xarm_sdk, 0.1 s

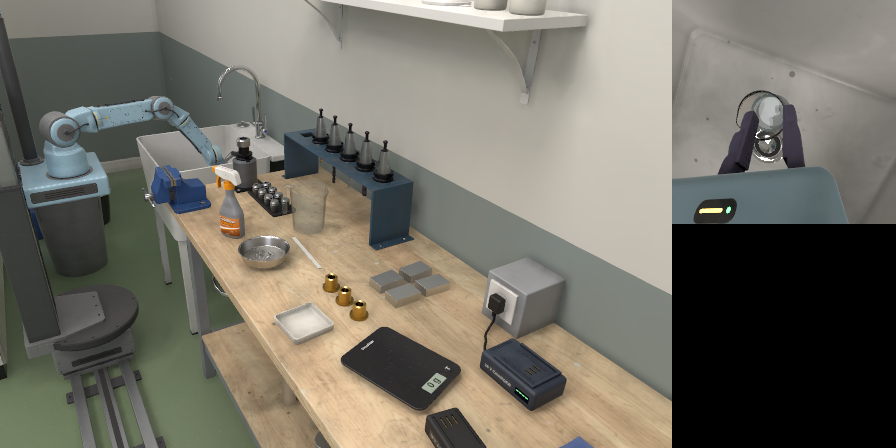R 768 168 685, 52 31 -79, 52 -85 1, 30. Base. Camera -28 -2187 1693, 46 76 -46, 86 -51 2
arm.set_servo_cartesian([767.8, 167.6, 685.0, 179.6, -37.4, 31.5])
arm.set_gripper_position(351)
base.move(0.0, 0.0, 0.0)

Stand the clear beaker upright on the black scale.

arm.set_servo_cartesian([767.8, 167.6, 679.0, 179.6, -37.3, 31.6])
